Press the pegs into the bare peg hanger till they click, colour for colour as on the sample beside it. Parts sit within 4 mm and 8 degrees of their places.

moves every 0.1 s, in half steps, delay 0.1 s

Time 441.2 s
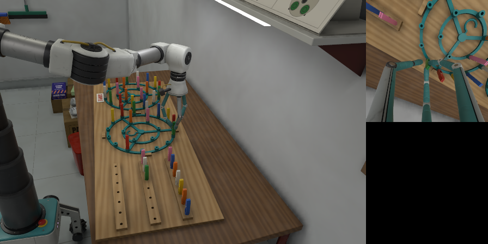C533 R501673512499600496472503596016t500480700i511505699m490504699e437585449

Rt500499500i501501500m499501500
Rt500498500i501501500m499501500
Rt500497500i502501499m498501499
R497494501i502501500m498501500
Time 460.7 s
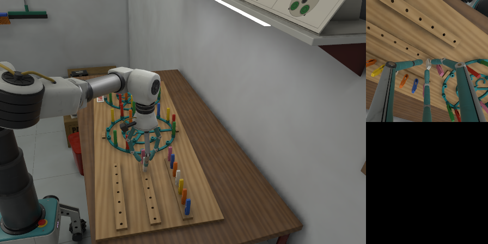C533 R477674454500600500476500597027t500480699i517510699m482510700e417580387

hold
R497498501
hold
Ri496498501m504497500
Ri493496498m508496498
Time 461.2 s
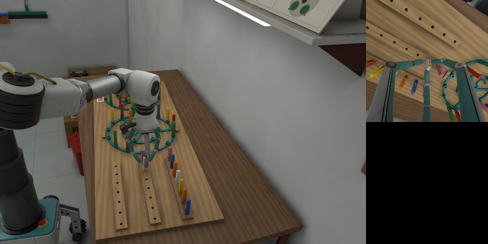C533 R477675454500600500476500597027t500480699i517510699m482510700e417581387

Ri492496498m508496498
Ri492495497m508496498
Ri493496499m507496499
hold
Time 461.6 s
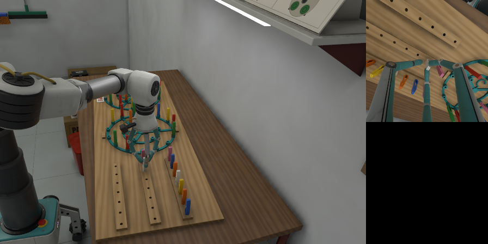C533 R477675454500600500476500597017t500480699i511505698m489506698e417581387

Ri494500499
Rm506500498
hold
hold
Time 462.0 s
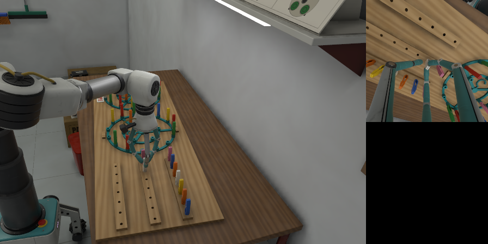C533 R477675454500600500476500597016t500480699i510504699m489504699e417581387

R497478501
R497456501
R496422502
R490400508
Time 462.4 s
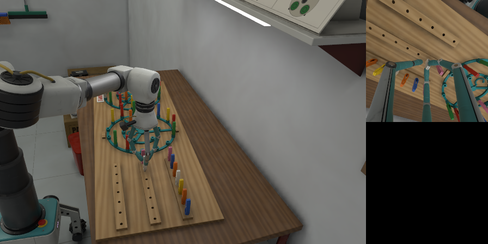C533 R477671454500600500476500597016t500480699i510504699m489505699e417580387

R476390525
R458396547
R436422569499498502500e511472509
R419452587
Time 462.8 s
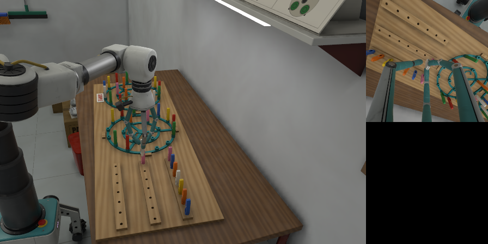C533 R473655458501600500476500597016t500480699i510504699m489505699e417575386

R408476597
R404490604
R404496604
R403498606
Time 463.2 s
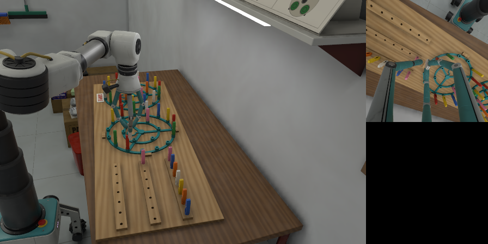C533 R460651474500600499475501597016t500480699i510504699m489505699e421573390

R402498605
R404498601e534510561
R415498589e529508557
R429498574e525504552
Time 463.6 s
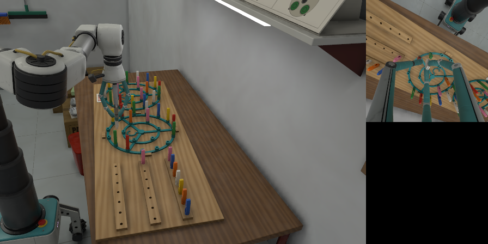C533 R445651490500600499475501597016t500480699i510504699m489505699e426576400

R445498558
R459500543
R471502529
R482502519502500501500
